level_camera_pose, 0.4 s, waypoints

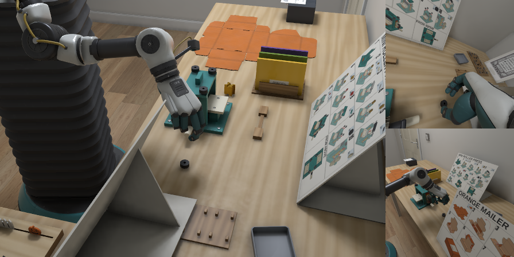R -19 627 808, 1 100 0, 60 0 -80, 30, tips 15 25 124, 23 69 125, 7 70 125, -10 40 66, -22 39 60. Base. Camera 720, -1 61 79, 100 1 0
R495657452501600500560500420030t500500500i500500500m500500500r500500500l500500500 B500500500

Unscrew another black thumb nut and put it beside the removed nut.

R503638477500600500523500403030
